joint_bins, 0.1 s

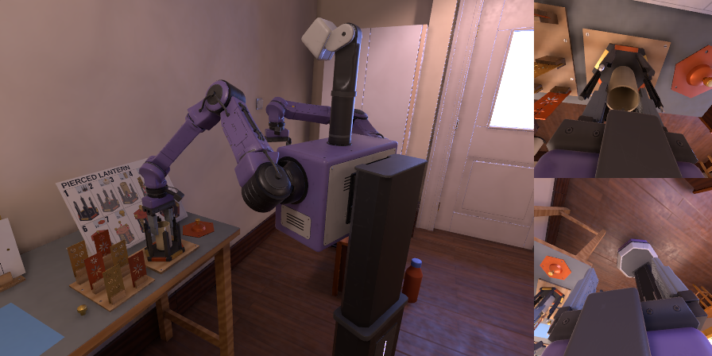R joints 108 44 88 101 64 121 -135, 488 -160 267, 0 0 -100, -48 -88 0, 94. L joints 136 -9 -26 103 50 -51 -11, 489 365 104, 0 0 -100, 30 -95 0, 51. Torso joints 785. Base. Camera -436 672 607, 72 -61 -33, -64 -77 1

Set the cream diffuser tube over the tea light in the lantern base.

128 128 128 128 128 128 128 255 127 128 128 128 128 129 128 122 128 128 128 128
